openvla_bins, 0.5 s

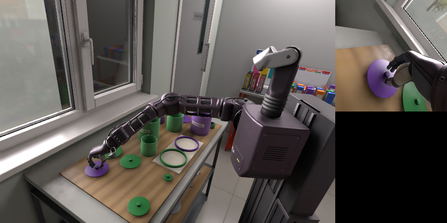R -319 244 885, -16 88 44, -98 -19 2, 22, tips 12 22 105, 20 57 106, 6 56 105, -9 34 55, -18 33 50. Base. Camera 667, 9 -90 -43

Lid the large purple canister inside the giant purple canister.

128 131 129 128 128 128 0 128 133 128 128 121 128 128 123 128 128 128 128 128 128 128 128 128 128
